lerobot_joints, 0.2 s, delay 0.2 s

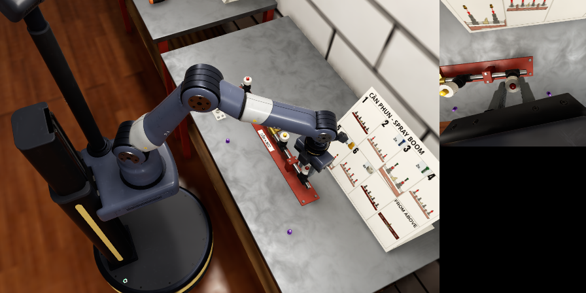R joints 31 44 59 0 77 138, 537 -281 120, 0 0 -100, 19 -98 0, 29. Torso joints 473. Base. Camera 57 -695 1130, 22 50 -84, 92 -40 0
{"j1.pos": 30.5, "j2.pos": 44.0, "j3.pos": 59.3, "j4.pos": 0.0, "j5.pos": 76.5, "j6.pos": 138.3, "grip.pos": 26, "t1.pos": 472.7, "forward.pos": 0.0, "left.pos": 0.0, "turn_left.pos": 0.0}

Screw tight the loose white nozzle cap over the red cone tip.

{"j1.pos": 30.5, "j2.pos": 43.8, "j3.pos": 59.3, "j4.pos": 0.0, "j5.pos": 76.6, "j6.pos": 138.3, "grip.pos": 40, "t1.pos": 472.8, "forward.pos": 0.0, "left.pos": -0.1, "turn_left.pos": 0.0}
